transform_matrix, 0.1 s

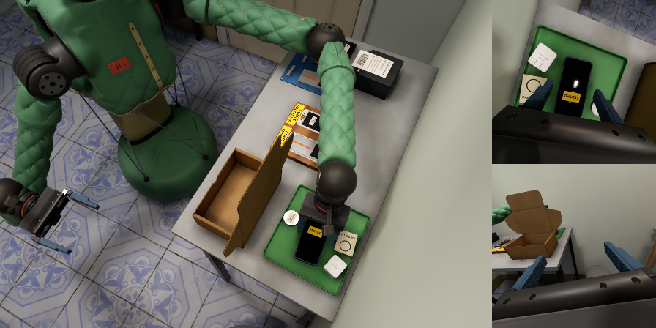R 573 -404 169, 88 46 -14, 47 -88 8, 110. L 954 37 62, 15 -31 -94, -90 -43 0, 77. Base. Camera 1064 -232 996, -37 26 -89, 66 75 -6
right matrix: 0.085 0.468 0.880 0.573 0.131 -0.880 0.456 -0.404 0.988 0.077 -0.136 0.169; gripper: 0.110
left matrix: 0.407 -0.901 0.149 0.954 -0.846 -0.433 -0.311 0.037 0.345 0.000 -0.939 0.062; gripper: 0.077
base: 0.000 0.000 0.000

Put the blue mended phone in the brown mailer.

right matrix: 0.085 0.468 0.880 0.573 0.132 -0.880 0.456 -0.404 0.988 0.077 -0.137 0.169
left matrix: 0.407 -0.901 0.149 0.952 -0.846 -0.433 -0.311 0.037 0.345 0.000 -0.939 0.050
